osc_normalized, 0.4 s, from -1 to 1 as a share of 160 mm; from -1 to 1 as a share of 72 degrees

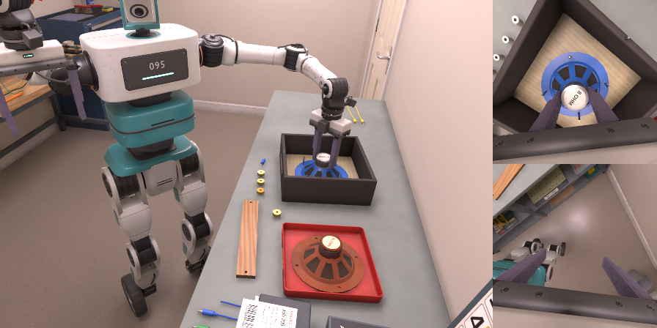R 297 -325 361, 0 0 -100, 0 -100 0, 128. L 472 426 77, 0 0 -100, 99 12 0, 57. Base. Camera 1121 -373 717, -67 49 -55, 58 82 2

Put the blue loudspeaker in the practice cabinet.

[0.000, 0.000, 0.000, 0.000, 0.000, 0.000, -1.00, -0.004, 0.001, -0.005, 0.000, 0.000, 0.000, -0.26, 0.000, 0.000, 0.000]
